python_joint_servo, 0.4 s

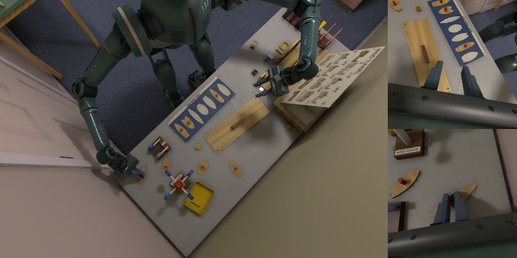R joints 4 62 -4 82 -95 52 -37, 503 -498 759, 61 25 -75, 38 -93 0, 10. L joints 82 49 -77 92 -58 83 -69, 451 139 932, -24 -59 -77, -93 37 0, 38. Torso joints 308. Base. Camera 614 -261 1827, -17 9 -98, 50 87 -1
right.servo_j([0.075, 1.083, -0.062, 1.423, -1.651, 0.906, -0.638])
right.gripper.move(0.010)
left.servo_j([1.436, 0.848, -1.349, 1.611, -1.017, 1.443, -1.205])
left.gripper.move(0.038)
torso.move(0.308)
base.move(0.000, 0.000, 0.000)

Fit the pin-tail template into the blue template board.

right.servo_j([0.050, 1.177, -0.012, 1.535, -1.609, 0.963, -0.558])
right.gripper.move(0.000)
